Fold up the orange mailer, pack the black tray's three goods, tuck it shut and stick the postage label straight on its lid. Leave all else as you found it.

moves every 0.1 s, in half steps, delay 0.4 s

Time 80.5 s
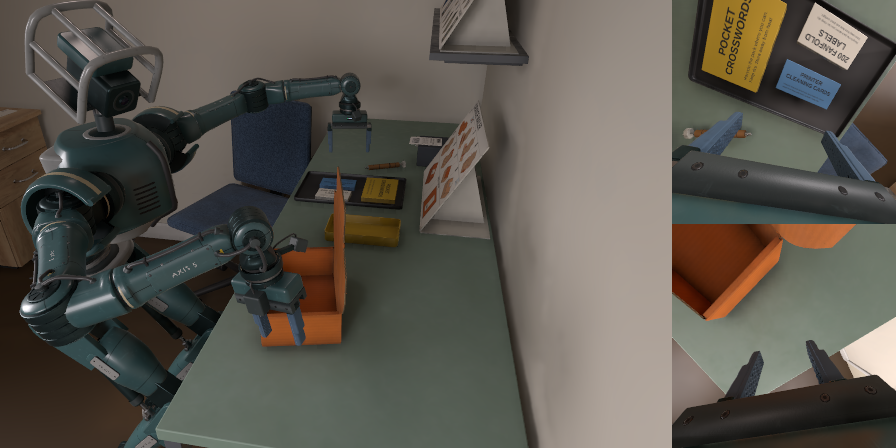C530 R477652414518598501587485454060e399621396 L512657641500600499400500500110e437609635

hold
hold
B502500495
B506501481
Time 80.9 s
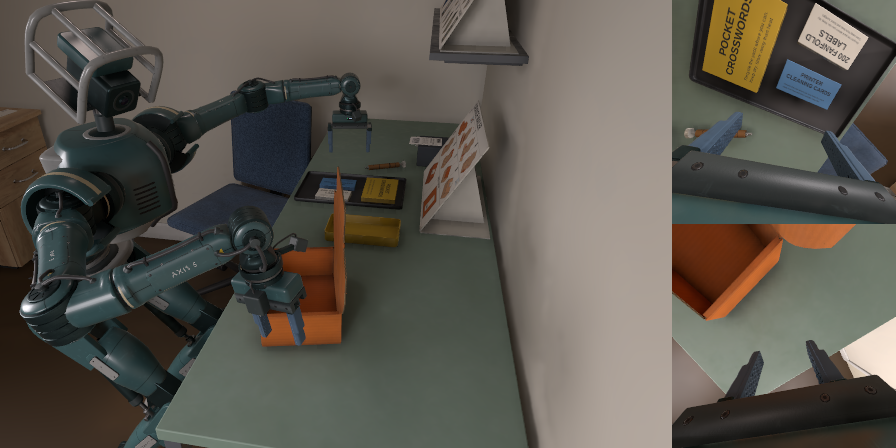C530 R477652414518598501587485454060e399621396 L512657641500600500400500500110e437609635

L501500498 B512502463
B516503450
B516502449
B512502460
B506501480
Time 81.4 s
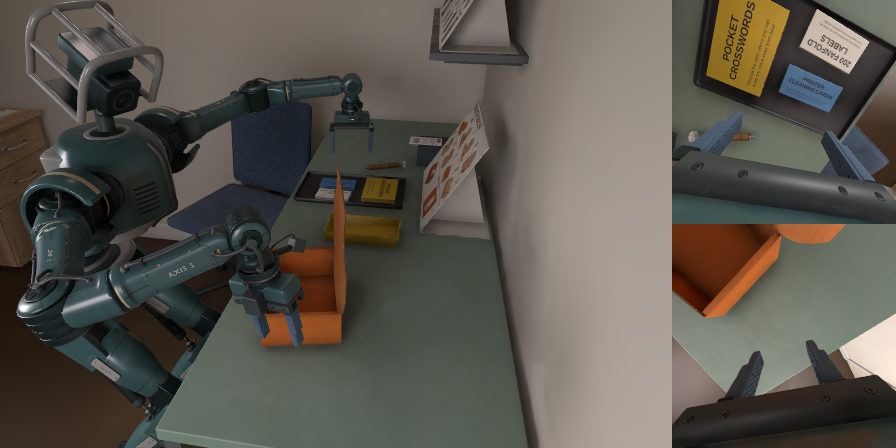C530 R476652412518598500586485452060e397621395 L515657638500600500400500502110e441609634

hold
hold
hold
hold
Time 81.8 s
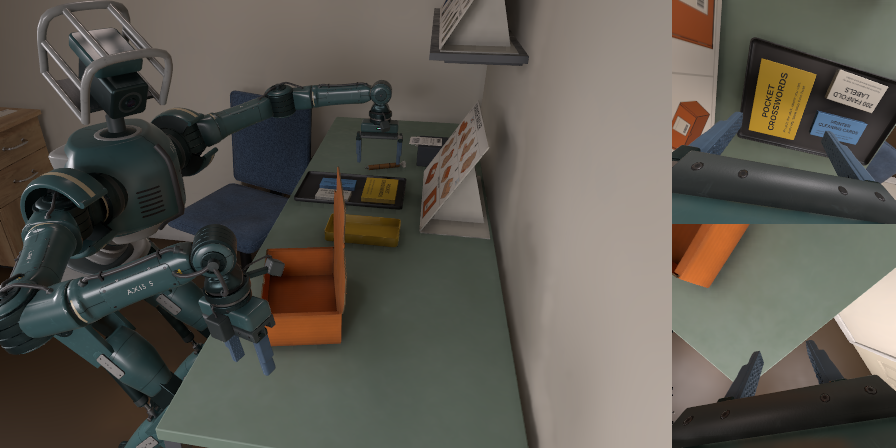C530 R466652397517598498579485440060e385621392 L536657615500600500401500516110e461609622

L497538507498500488500
L493572512497502477500
L489586515496502474500
L492574508497502477500
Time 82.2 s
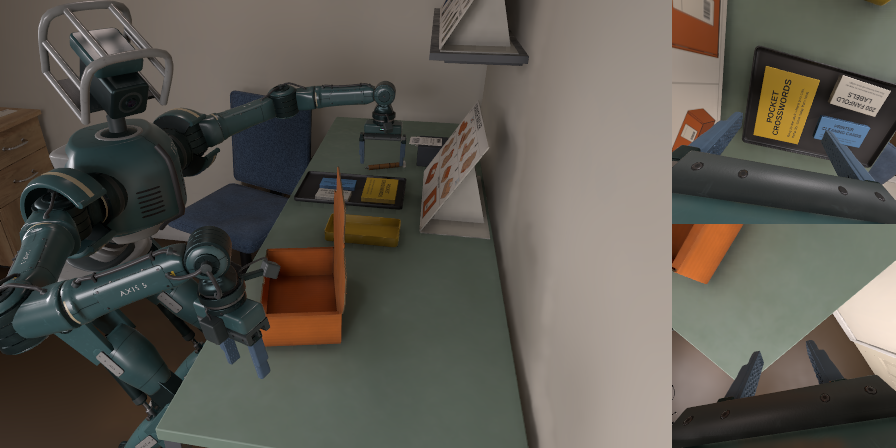C530 R465652396517598498578485440060e384621392 L537657615500600500401500517110e462609621

L497556503497500486500
L499538502
L509520499499500502500
L516510498502500505500
